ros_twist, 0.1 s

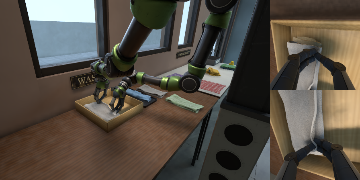R 483 8 56, 5 34 -94, -3 -94 -34, 0, tips 0 -7 144, 12 5 146, -12 9 146. L 651 -4 59, 6 31 -95, -3 -95 -31, 0, tips 0 7 144, 12 -5 147, -12 -5 146. Base. Camera -99 545 546, 57 -71 -41, -77 -64 4

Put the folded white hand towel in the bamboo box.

right_twist: {linear: {x: 0.000, y: 0.000, z: 0.000}, angular: {x: 0.00, y: 0.00, z: 0.00}}
right_gripper: {position: 0.000}
right_thumb: {thumb_x: 0.000, thumb_y: 0.000, thumb_z: 0.000}
right_index: {index_x: 0.000, index_y: 0.000, index_z: 0.000}
right_middle: {middle_x: 0.000, middle_y: 0.000, middle_z: 0.000}
left_twist: {linear: {x: -0.003, y: -0.003, z: -0.003}, angular: {x: 0.04, y: -0.03, z: 0.00}}
left_gripper: {position: 0.000}
left_thumb: {thumb_x: 0.000, thumb_y: 0.000, thumb_z: 0.000}
left_index: {index_x: 0.000, index_y: 0.000, index_z: 0.000}
left_middle: {middle_x: 0.000, middle_y: 0.000, middle_z: 0.000}
cmd_vel: {linear: {x: 0.000, y: 0.000}, angular: {z: 0.00}}
